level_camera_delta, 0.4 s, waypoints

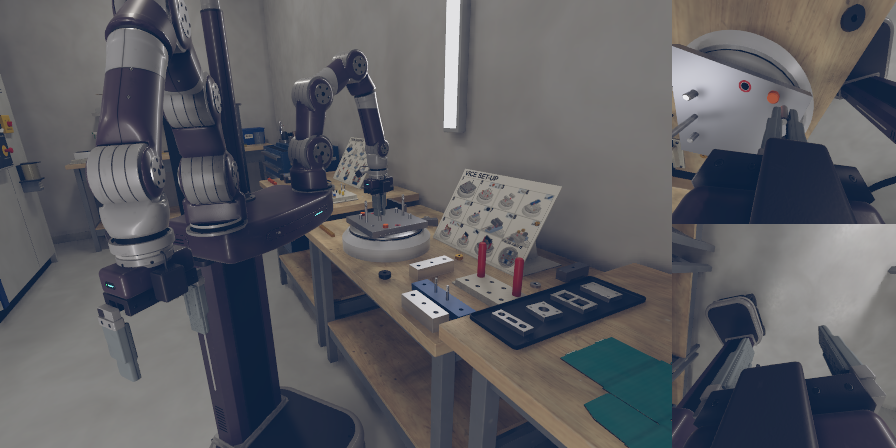R -238 282 417, 0 100 0, -50 0 -86, 94. L 131 368 1272, 1 100 -1, -85 0 -53, 11. Base. Camera 537, -2 30 95, 100 6 0

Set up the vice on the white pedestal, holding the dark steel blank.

R500500501500500500500 L477519533501489501489 B500500500
